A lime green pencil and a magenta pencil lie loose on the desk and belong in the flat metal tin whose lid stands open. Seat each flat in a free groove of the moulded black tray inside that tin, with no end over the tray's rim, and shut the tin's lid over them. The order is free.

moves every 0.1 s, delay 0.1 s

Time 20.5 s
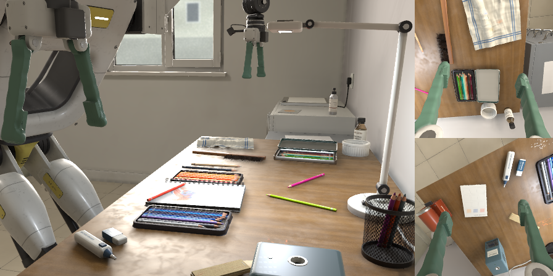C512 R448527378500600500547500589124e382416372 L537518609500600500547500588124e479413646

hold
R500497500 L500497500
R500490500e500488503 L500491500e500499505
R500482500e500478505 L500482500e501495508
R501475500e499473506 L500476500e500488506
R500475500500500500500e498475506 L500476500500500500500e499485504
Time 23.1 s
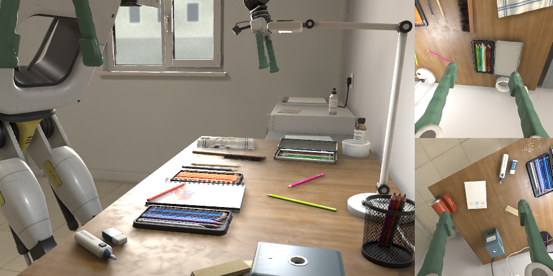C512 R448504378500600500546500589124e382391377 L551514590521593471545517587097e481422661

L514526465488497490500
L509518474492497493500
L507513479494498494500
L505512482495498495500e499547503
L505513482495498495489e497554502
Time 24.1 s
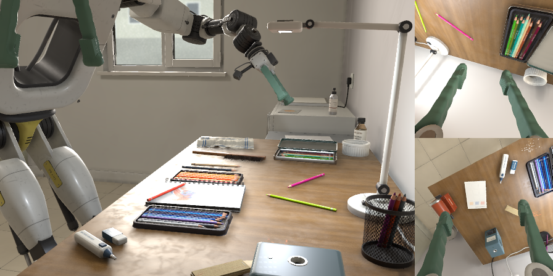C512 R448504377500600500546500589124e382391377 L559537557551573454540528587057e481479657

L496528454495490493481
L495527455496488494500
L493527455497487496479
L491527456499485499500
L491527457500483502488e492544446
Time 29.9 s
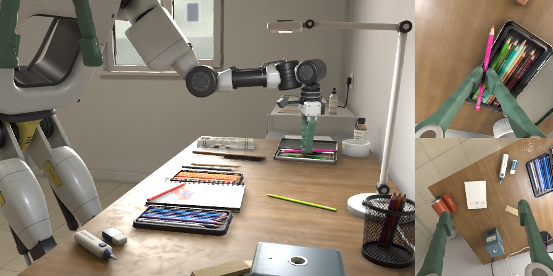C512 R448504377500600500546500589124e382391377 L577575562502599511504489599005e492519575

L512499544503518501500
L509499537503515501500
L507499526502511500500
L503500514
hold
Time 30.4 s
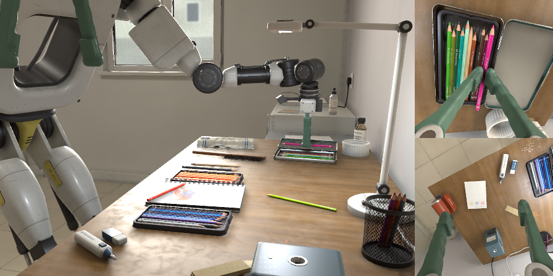C512 R448504378500600500546500589124e382391377 L581575579504599514528486595005e495517584

L500500500500500500500
hold
hold
L500506500
L499511500500501500500
L499512501
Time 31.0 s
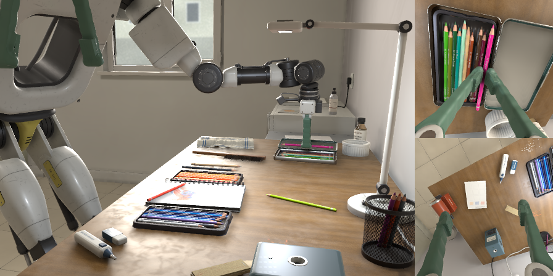C512 R448504377500600500546500589124e382391377 L580578580504599514529486595005e495517585

L500508501
L500505500
L500502499500500500507
hold
hold
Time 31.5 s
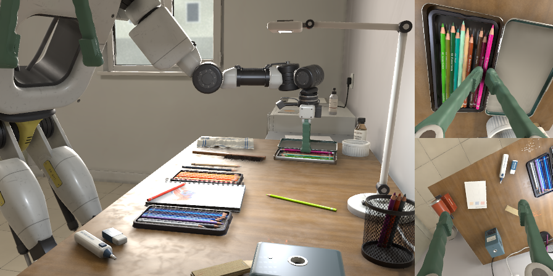C512 R448504377500600500546500589124e382391377 L581580580504599514529486595013e495517586

hold
hold
hold
hold
hold
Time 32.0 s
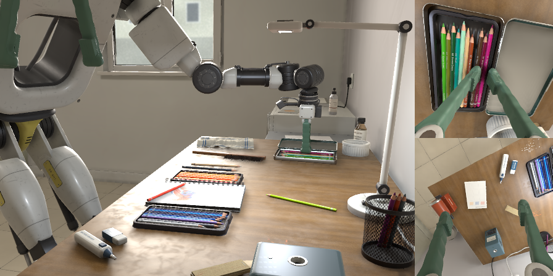C512 R448504377500600500546500589124e382391377 L581580580504599514529486595013e495517586

hold
hold
hold
hold
L500490500
L499481497
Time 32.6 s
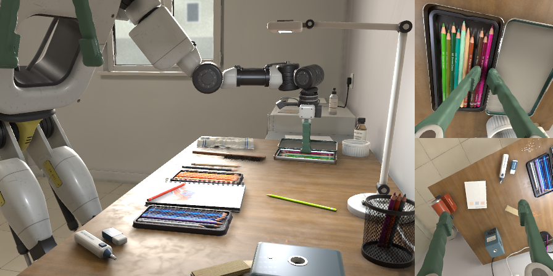C512 R448504378500600500546500589124e382391377 L580578580504599514529486595013e495517585

L494482484499501500500
L488489470499503500500
L484496458499504500500
L482500453499504501500
L481503451498504501500
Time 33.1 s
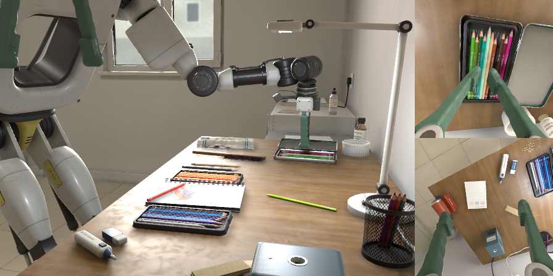C512 R448504377500600500546500589124e382391377 L574573560505599511534488593013e490520573

L482503450498504501503
L481503450498504501500
L481501450498504500500
L481502451498504500500
L482502451498504501500
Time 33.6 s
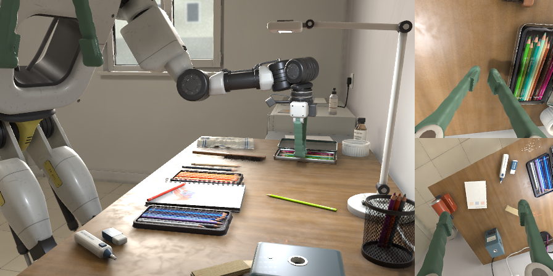C512 R448504377500600500546500589124e382391377 L565574535505600508541491591016e484522562

L482502450498504501500e496496478
L481502450497504500500e496495478
L481503451497504500500e495496481
L481502451498504501500e496495482
L481502450498505501500
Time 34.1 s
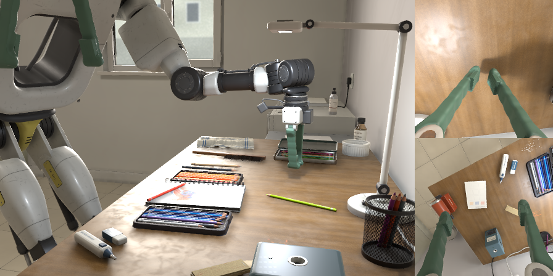C512 R448504377500600500546500589124e382391377 L556576508505600504547494588016e482520551

L482502450497505501503
L481503450497504501500
L482501451497504500500
L481502452498504500500
L483502454498504500500
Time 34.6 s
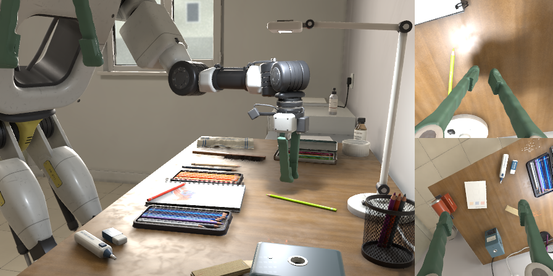C512 R448504377500600500546500589124e382391377 L547577481504600500554498584019e483514540

L486501464498503500500
L491500476498502500500
L496500488
hold
L500501500
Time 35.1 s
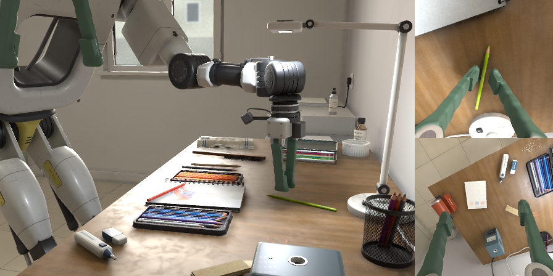C512 R448504377500600500546500589124e382391377 L543577469504600498557499582019e484510535

hold
L500501501
L500506501
L501511501500501500491
L501512501
L501511501
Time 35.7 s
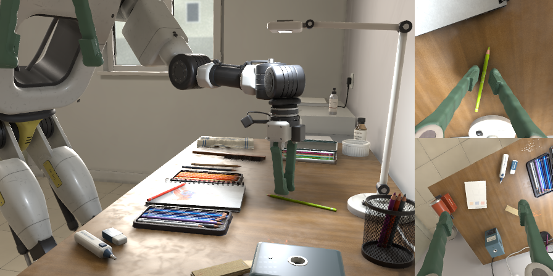C512 R448504378500600500546500589124e382391377 L543580470504600498558499582016e484510536

L500510500
L500509500
hold
hold
L500502500500500500497
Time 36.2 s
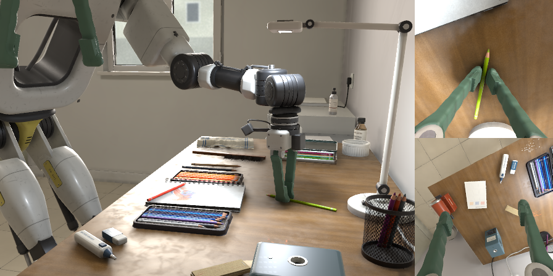C512 R448504378500600500546500589124e382391377 L543584470504600498558499581010e485510536

hold
L500502500500500500496
hold
hold
hold
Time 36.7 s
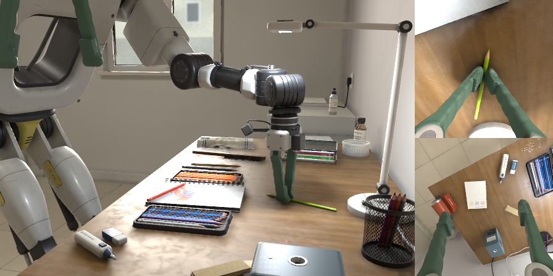C512 R448504378500600500546500589124e382391377 L543584470504600498558500581005e485510536

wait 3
L500491501
L501481504
L505480515500498500500
L508486529500497501500
L512492543499496501500
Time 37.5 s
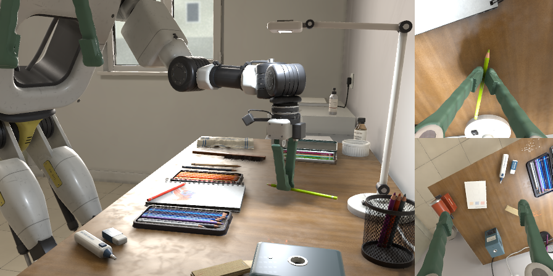C512 R448504377500600500546500589124e382391377 L545577476503600497556500583005e482514539

L514497551499495500500
L515500554500495500500
L515500553500495501500
L515500552500494501500e497508514
L515500552500494500500
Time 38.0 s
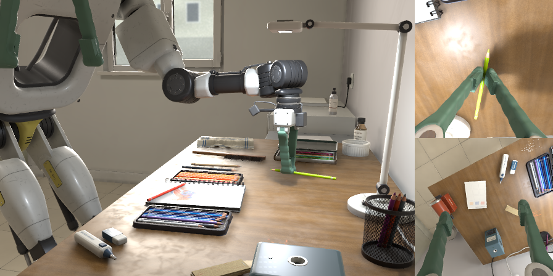C512 R448504377500600500546500589124e382391377 L552576505503600495548503588005e477522548

L515499552500495500500
L514500553501495501500
L515499552500495501500
L515499553500495500500
L515499553500494500500
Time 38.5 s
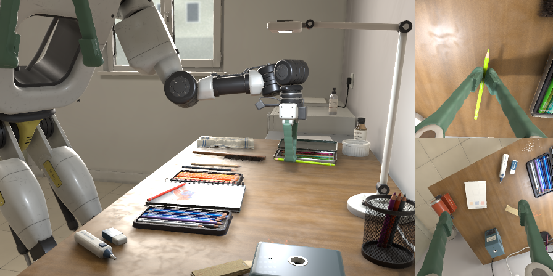C512 R448504377500600500546500589124e382391377 L559575533503600494539504592005e476525556

L514499552500494501500
L515499552500495501500
L514499549500495500500
L511500538501496500500
L507500525501497500500
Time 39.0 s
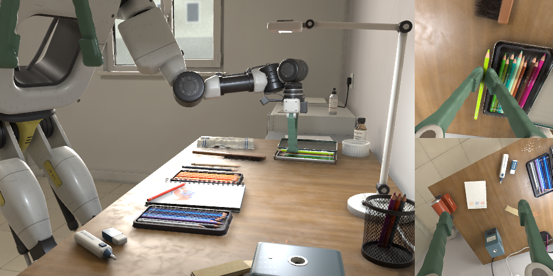C512 R448504378500600500546500589124e382391377 L565575560502600494530505595005e481525564

L504499513
hold
L500500500
hold
L500501500
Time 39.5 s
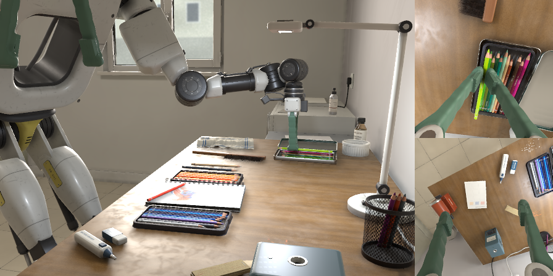C512 R448504377500600500546500589124e382391377 L566575563502600494529505596005e481525566

L500506500
L500512500
L500512500
L500509499
hold
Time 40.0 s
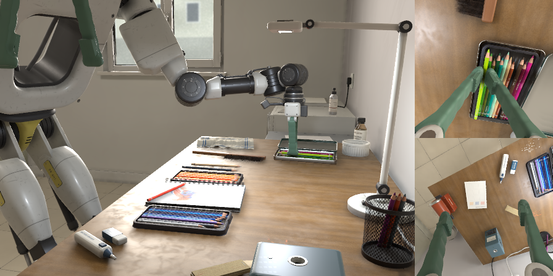C512 R448504378500600500546500589124e382391377 L566580563502600495529505596005e481526569

L500501500499499500507
L500500500
L500500500500500500500
hold
L500500500
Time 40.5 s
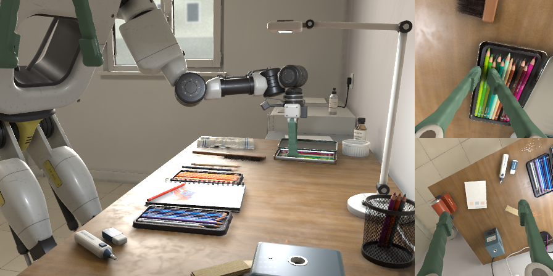C512 R448504377500600500546500589124e382391377 L566580563502600494528505596013e481526569

hold
hold
L500490500
L501480501
L506475509497500499500
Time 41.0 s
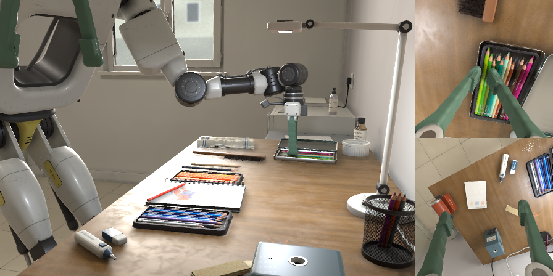C512 R448504378500600500546500589124e382391377 L566574563503600493529506596013e481525566

L511479520494499499505
L518487533490498498500
L523495542487498497509
L526498547486498497500
L527498547486498497504
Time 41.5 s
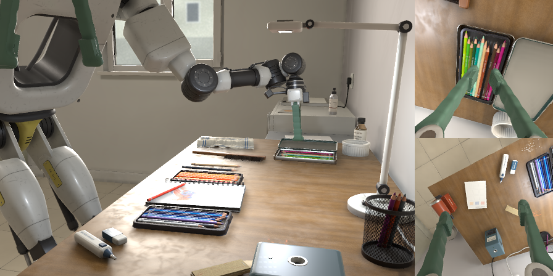C512 R448504377500600500546500589124e382391377 L576569581508596474526523594022e492519570

L527497548486497496500
L527497547487497496504
L526497546487497497500
L524498544488498497500
L519498535490498497500e512476548
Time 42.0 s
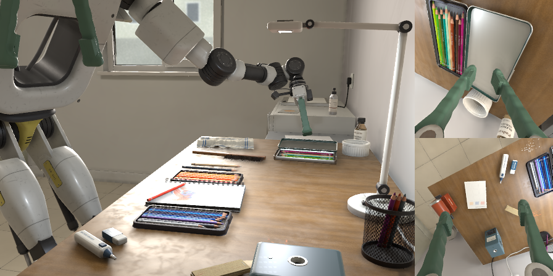C512 R448504377500600500546500589124e382391377 L589568607515586451525545586030e505505597

L514498525493498497500e507481535
L507499513
L502500505500499499503
hold
hold
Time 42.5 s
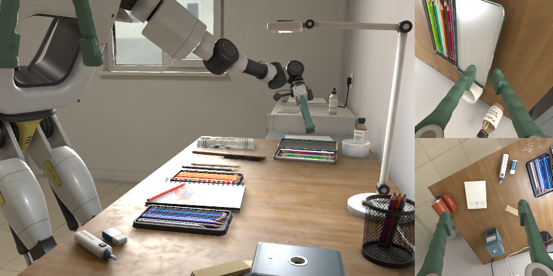C512 R448504377500600500546500589124e382391377 L592568614518582445524550583033e506499607

hold
hold
L501510499
L501520498500501500500
L499522495
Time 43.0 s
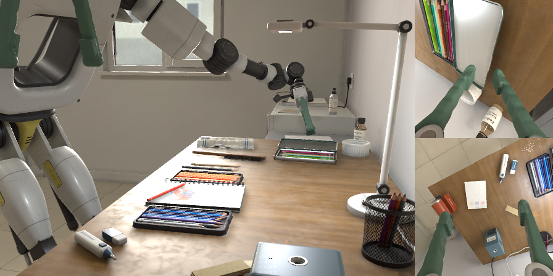C512 R448504377500600500546500589124e382391377 L592573613517582445525550583033e506499610

L498519491
L497516488
L496511488
L498499491501499499500
L499488495502499498500
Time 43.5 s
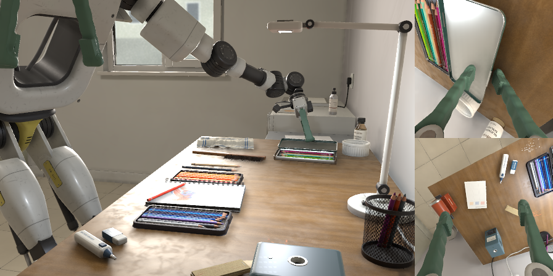C512 R448504377500600500546500589124e382391377 L591578608518582446525549583033e504503606

L499480496504499497500
L497475493505499496500
L496471489506499494500
L495468484507499494500
L493470478509499493500
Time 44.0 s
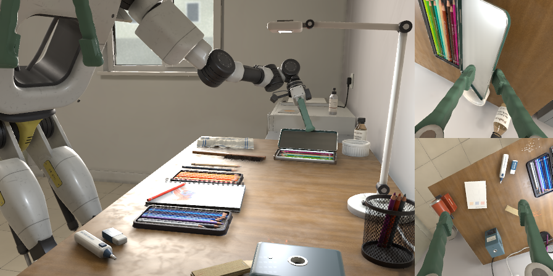C512 R448504378500600500546500589124e382391377 L590564603527585456526538589033e501510584

L491473472511499493500
L489479468513499493500
L489485466515500492500
L489492467516500493500
L491496470516500494500
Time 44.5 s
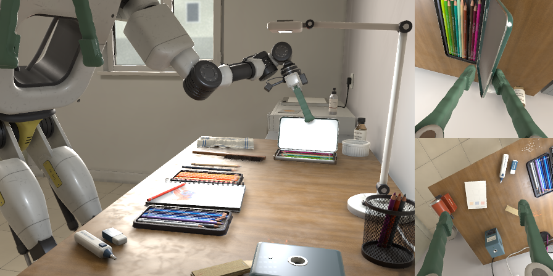C512 R448504377500600500546500589124e382391377 L584554587539590480528509596033e486522566

L493500475515501494500
L494504479514501495500
L495507481514501496500
L494511480513501497500
L494514478512500497500
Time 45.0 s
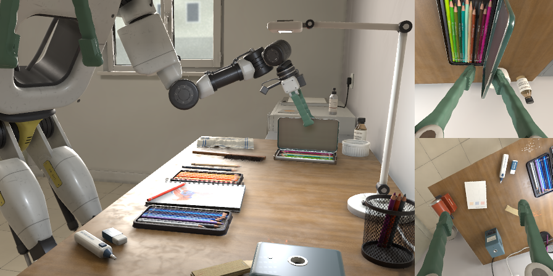C512 R448504377500600500547500589124e382391377 L581555575546589506528479594033e474531586

L493519477512500498500
L492524476511500500500
L492527477510499501500
L494527481510499501500
L495526486508499501500
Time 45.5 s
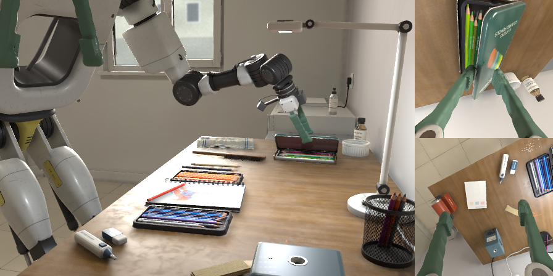C512 R448504378500600500546500589124e382391377 L578568562546585526526459588033e481525601

L496523490506499501500
L496518490501499503500
L496510487493499506500
L495506486486499507500
L495504489483500507500
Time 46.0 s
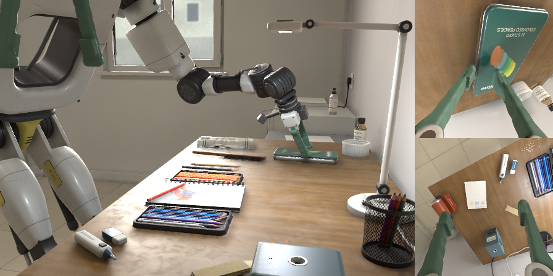C512 R448504377500600500546500589124e382391377 L576576556539589522527466590033e481526594

L497504494486500505500
L498505497493500502500
L500506499e502499502
L501507500
L501506501
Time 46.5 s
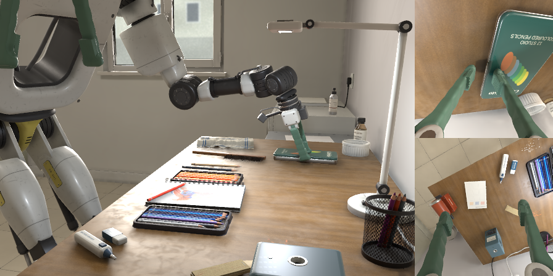C512 R448504377500600500546500589124e382391377 L575578554536593510528479594033e477529589

L500507500
L500507500
L500509500
L500511500
L500513500
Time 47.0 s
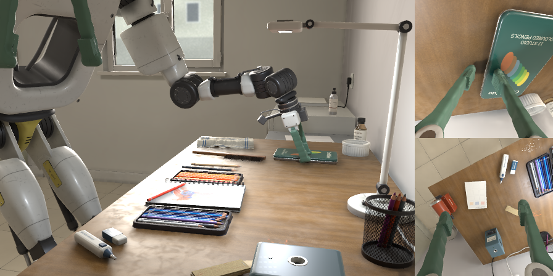C512 R448504377500600500546500589124e382391377 L575579554536592511528478593033e478529591

L500514500
hold
hold
L500506501
L499497501498500501506
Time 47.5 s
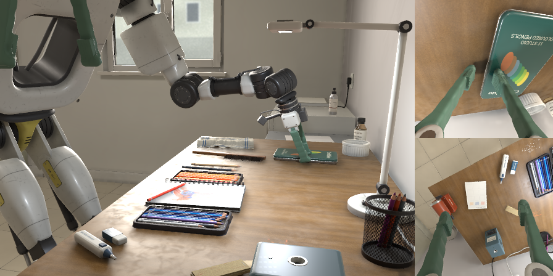C512 R448504377500600500546500589124e382391377 L575579554536592512528477593033e478529591

L498485501498500501500
L496473501499500500540
L490464500499500500540
L485461502500500500540
L484460504500500500540
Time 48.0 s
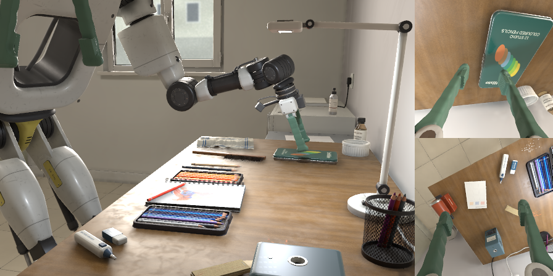C512 R448504377500600500546500589124e382391377 L571565554536593510528479594070e473532581

L484462504501500501540
L487471503501500501539
L491481502
L496491501
L499497501
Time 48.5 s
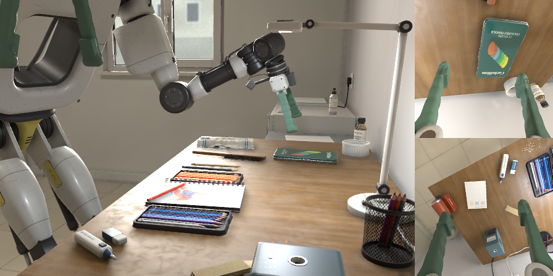C512 R448504377500600500546500589124e382391377 L565551556536593510528479594124e470532572

L500500500
hold
hold
hold
hold
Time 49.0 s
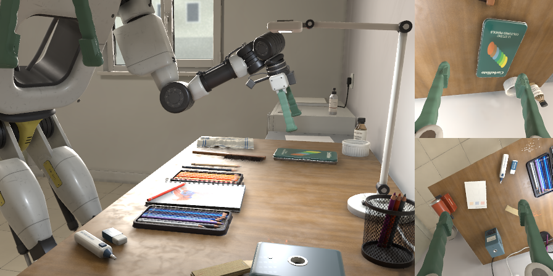C512 R448504377500600500546500589124e382391377 L565551556536593510528479594124e470532572

hold
hold
hold
hold
hold
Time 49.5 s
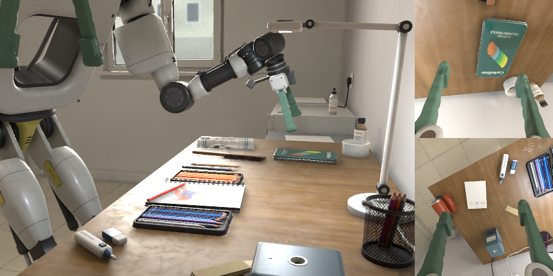C512 R448504377500600500546500589124e382391377 L565551556536593510528479594124e470532572

done
